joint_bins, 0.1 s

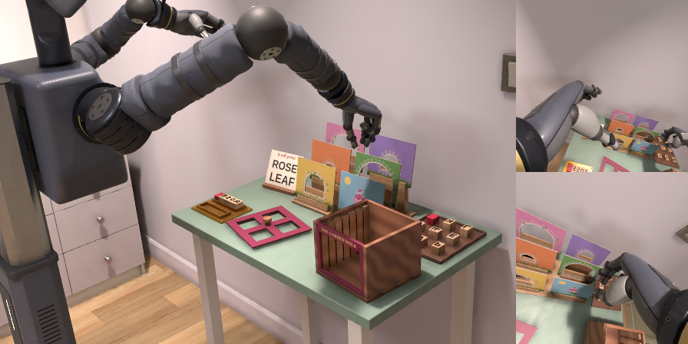R joints -48 137 27 95 -98 34 -110, 630 -326 240, 4 8 -100, 97 -22 2, 13, tips 15 33 124, 24 61 125, 6 61 126, -10 40 66, -22 39 59. L joints 97 35 -63 127 51 -93 128, 506 30 479, 44 -65 -62, -87 -49 -10, 96, tips 15 12 123, 21 -106 124, 4 -106 125, -13 -107 122, -28 -104 102. Torso joints 719. Base. Camera -428 -1328 765, 55 74 -38, 78 -62 -8

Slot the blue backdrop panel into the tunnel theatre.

118 131 134 116 144 129 100 35 128 128 128 128 128 128 128 128 128 128 128 128 128 128 128 128 128 128 128 128 128 128 255 128 128 128 128 128 128 128 128 128 128 128 128 128 128 128 128 128 128 128
